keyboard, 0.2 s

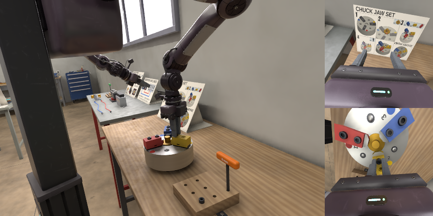R 24 310 766, 0 100 0, 67 0 74, 15. L -124 172 1238, 70 57 43, 53 0 -85, 70. Base. Camera 1232, -3 26 97, 99 10 0

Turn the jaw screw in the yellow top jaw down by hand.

R> e25 x7
